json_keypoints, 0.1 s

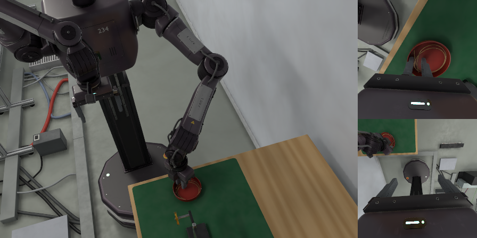R 372 -51 1198, 0 0 -100, 0 -100 0, 110. L 484 144 820, 1 -2 -100, 88 47 0, 20. Camera 1198 20 1985, -66 14 -74, 31 94 -10
{"right": {"points": [372.6, -50.3, 1318.1, 372.4, 14.5, 1198.0, 372.5, -115.5, 1198.2]}, "left": {"points": [483.0, 147.2, 940.4, 502.0, 153.9, 820.4, 466.7, 135.0, 820.5]}}

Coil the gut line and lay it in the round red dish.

{"right": {"points": [372.6, -50.5, 1318.1, 372.5, 14.3, 1198.0, 372.5, -115.7, 1198.1]}, "left": {"points": [483.6, 146.4, 943.5, 502.5, 153.3, 823.5, 467.6, 133.6, 823.6]}}
